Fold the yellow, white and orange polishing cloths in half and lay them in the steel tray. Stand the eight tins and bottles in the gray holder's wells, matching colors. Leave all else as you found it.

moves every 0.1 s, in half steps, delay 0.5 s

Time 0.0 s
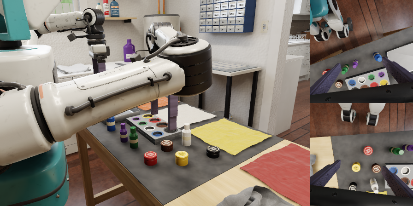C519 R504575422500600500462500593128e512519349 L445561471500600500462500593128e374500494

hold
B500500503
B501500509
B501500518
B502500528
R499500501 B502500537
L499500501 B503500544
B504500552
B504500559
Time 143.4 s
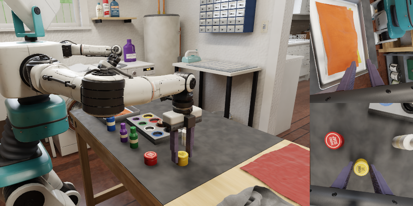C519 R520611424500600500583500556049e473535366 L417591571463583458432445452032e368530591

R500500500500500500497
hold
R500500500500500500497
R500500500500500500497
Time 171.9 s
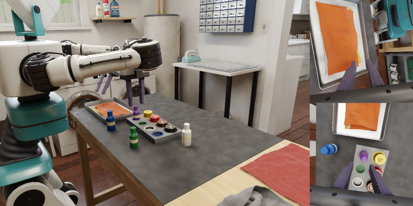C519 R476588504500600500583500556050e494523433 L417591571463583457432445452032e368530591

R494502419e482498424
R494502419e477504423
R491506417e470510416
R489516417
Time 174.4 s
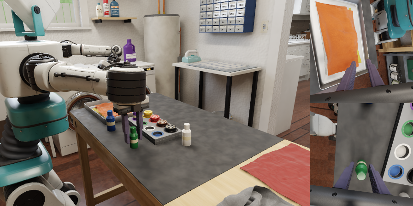C519 R476608454500600500583500556041e483534380 L417591571463583458432445452032e368530591

R500500500500500500497
hold
R500500500500500500497
hold
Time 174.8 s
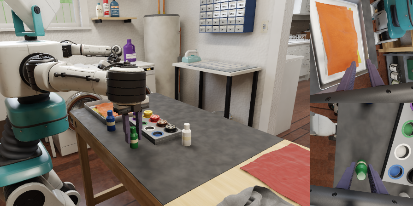C519 R476608454500600500583500556035e483534380 L417591571463583458432445452032e368530591

R500500500500500500497
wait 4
R501482501
R501464504500498500500
R503454511
R505452524
R509462548
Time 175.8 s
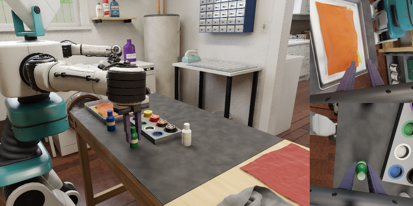C519 R476608454500600500583500556031e483534380 L417591571463583458432445452032e368530591

R513474568e535478570
R513484573
R511490572
R511492572
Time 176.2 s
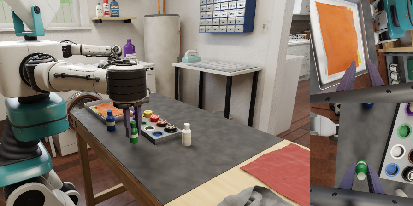C519 R477602455500600500582500557031e484532380 L417591571463583458432445452032e368530591

R510494573
R508496572
R510500571
R511510569
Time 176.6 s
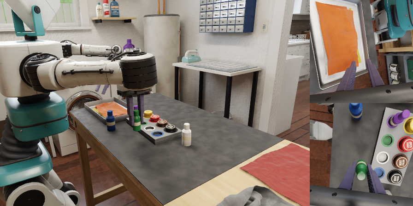C519 R479595468500600499582500557031e490528394 L417591571463583458432445452032e368530591

R508520563
R505528538
R503530511
R501520499
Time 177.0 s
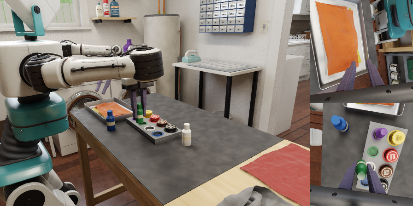C519 R481594485500600499582501557031e494527411 L417591571463583458432445452032e368530591

hold
hold
hold
R500502500
